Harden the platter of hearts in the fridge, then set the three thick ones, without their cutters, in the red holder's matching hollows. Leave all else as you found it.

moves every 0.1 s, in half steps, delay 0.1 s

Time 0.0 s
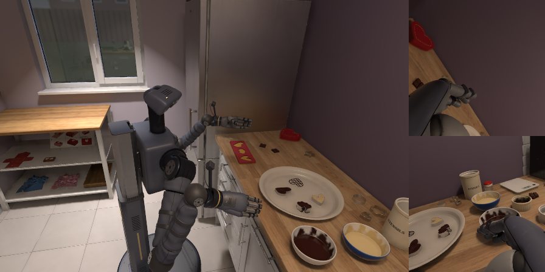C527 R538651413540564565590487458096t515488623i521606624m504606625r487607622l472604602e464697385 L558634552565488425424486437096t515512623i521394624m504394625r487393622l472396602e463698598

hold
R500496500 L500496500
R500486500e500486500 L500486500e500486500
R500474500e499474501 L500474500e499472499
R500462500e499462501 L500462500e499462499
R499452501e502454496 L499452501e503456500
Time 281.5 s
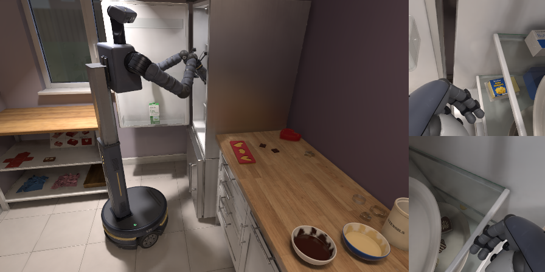C527 R518610697538571560550539423064t515488623i521567625m504567625r488551618l475551606e467611623 L495610745570570490527461412064t515512623i521433625m504432625r488450618l475449605e393601728

B528500497
B518500498
hold
hold
hold
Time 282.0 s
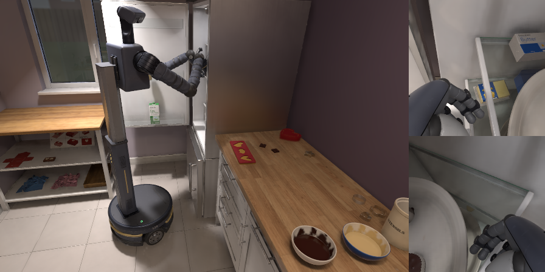C527 R527610703538571560549539422064t515488623i521567625m504567625r488551618l475551606e478611630 L505610750570570489526461412064t515512623i521433625m504432625r488450618l475449605e405601736

hold
hold
hold
hold
hold
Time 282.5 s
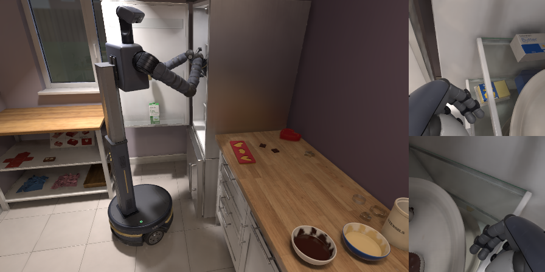C527 R526610703538571560549539422064t515488623i521567625m504567625r488551618l475551606e477611630 L504610750570570490526461412065t515512623i521433625m504432625r488450618l475449605e404601735

hold
R513498493499500499500 L510500507504500502500
R533500485494500497500 L526502519508500503500
R560504476489500494500 L546504531513500505500
R580506468487500493500 L563506539518500505500
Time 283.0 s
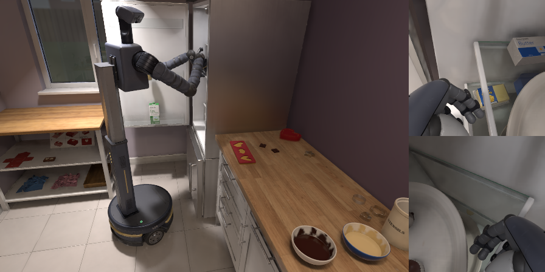C527 R532610700540572557550535421064t515488623i521567625m504567625r488550618l475551606e480609628 L509610754569572493527466410065t515512623i521433625m504432625r488450618l475449605e408598734

R591504459486498491500 L568508542524498508500
R591504459483498488500e532474472 L566512540528498509500
R576510469480500485500 L543516525530500508500
R558516480478500485500 L522520512528500506500
R551522487478502485500 L517524500520500506500
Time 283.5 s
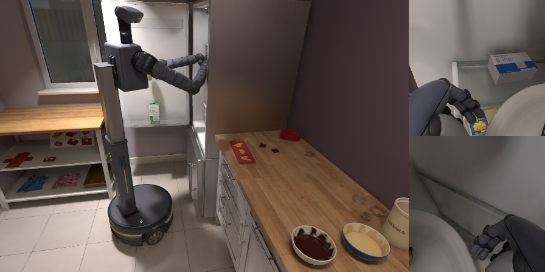C527 R550612692546575546554517418064t515488623i521567625m504567625r488550618l475551606e485605624 L519613763565576510529487405065t515512623i521433625m504432625r488450618l475449605e418588727

R537528492482502487500 L516520490514500506500
R520528492487502493500 L507518490
R502526493 L494516497
R486518491 L479510498
R472508491 L466506494t497499500e461528535
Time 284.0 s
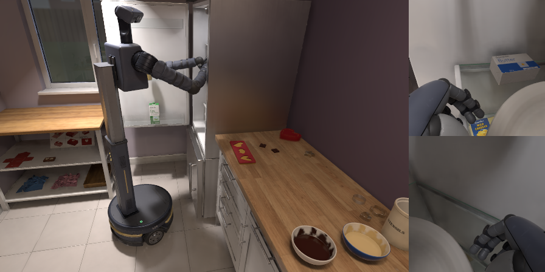C527 R553615690553576537554503416064t515488623i521567625m504567625r488550618l475551606e485604624 L518615762563576516529496404066t518513623i521433625m504432625r488450618l475449605e417592727

R459502489 L458504491t493498500e458526534
R448498492t497501500 L451502492t489496500
R445498495t495502500 L448502495t488493500
R448500495t494504500e495514489 L449504496t487490501
R451502495t495508501 L452506496t488487502
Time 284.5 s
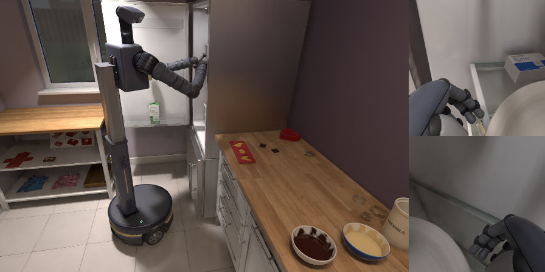C527 R540616687553576537554504416064t514488622i521567625m504567625r488550618l475551606e483610620 L506615759563576516529496404064t513511623i521433625m504432625r488450618l475449605e406600736

R455502493t496511502 L453508495t489485501
R455502493500498500500t497509502e460542510 L453508495t488489499
R453502492t499507501e432560527 L452510496t487489498
R455502493t500507501e427556528 L455508499t486491498
R463502494t501507501e443538521 L460508502t489491500
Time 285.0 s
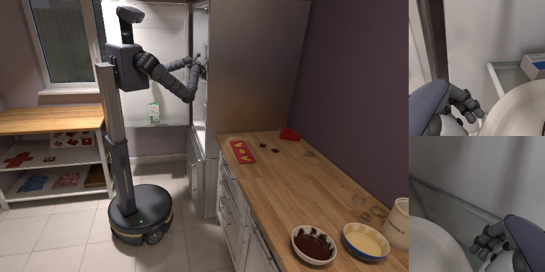C527 R528616686552576538555505416060t515493623i521567625m504567625r488550618l475551606e475618622 L495615757563576516529495404056t508504623i521433625m504432625r488450618l475449605e398604739

R480502497t501507501e467520512 L477506502t495492501
Rt501495500 Lt505495503
Rt500490499 Lt510495503
Rt500489498 Lt510497503
Lt507516498
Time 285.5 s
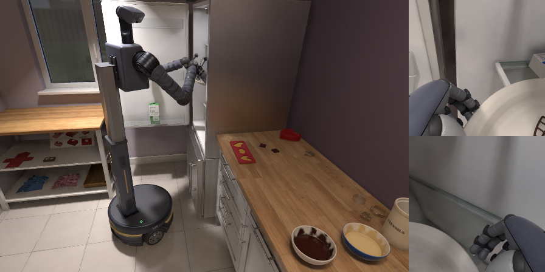C527 R525616685552576538554504416061t515491624i521567625m504567625r488550618l475551606e467624625 L491616758562577516529496404046t507494625i521432626m504432625r488450618l475449605e394605741

Lt504518497i501501499
R497498500
L501500499
R500500500
Lt500501500i500500501
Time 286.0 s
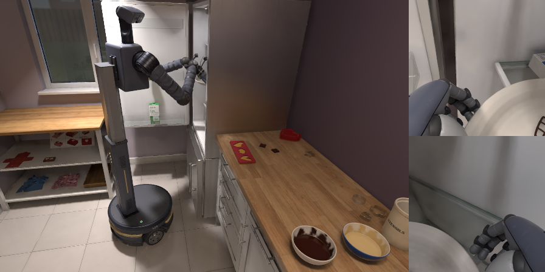C527 R525616685553576538554504416065t515488623i521567625m504567625r488550618l475551606e467624624 L491616758562577516529496404063t512511623i522433625m504432625r488450618l475449605e394605741

Li499500501
Li498500502
R496498498501502501500 L499498501499500499500
R490498498507502504500e484508510 L496498504493502498500i500501500
R483498500513504507500e467514518 L493498510485504495500i501501499
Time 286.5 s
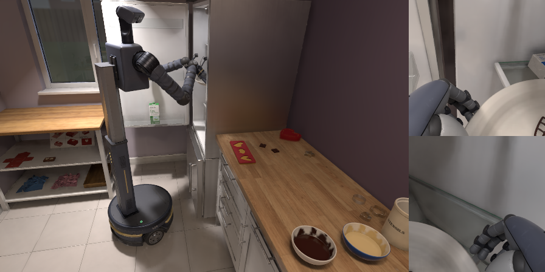C527 R524616685552576539554506416065t515488623i521567625m504567625r488550618l475551606e466624625 L491616758563577514528494404064t512512623i520433627m504432625r488450618l475449605e394606741

R475496499520506512500e454518525 L488496517477506494500
R469494499525508515500e447516531 L484496521470508492500
R465494498529510516500e441516534 L484496521468510492500
R475496497527510516500e454508527 L491494522469510494500
R494498497521508513500e480500514 L504494527475508494500
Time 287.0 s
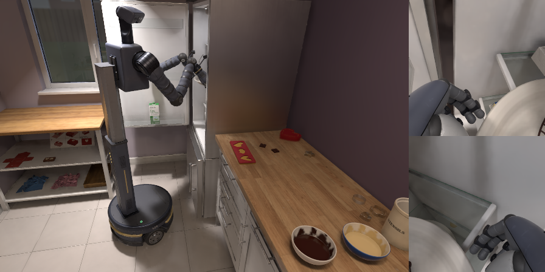C527 R517615685546573551546530416065t515488623i521567625m504567625r488550618l475551606e455628632 L488615761567573492521471407064t512512623i521433626m504432625r488450618l475449605e389606744

R521500496514506509500e514494497 L523496533485506495500
R548500495e546486481 L542500538493502498500
R560500496503500500500e560482473 L546502536
R552500497e549484478 L540502531
R531500498500500500500e526490489 L524500522
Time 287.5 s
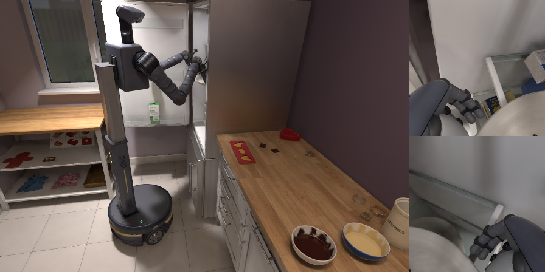C527 R527615685544570556542539418065t515488623i521567625m504567625r488550618l475551606e462625629 L497615771569571482517461410064t512511623i521433626m504432625r488450618l475449605e394601744

R510498499
L497498503
hold
hold
hold
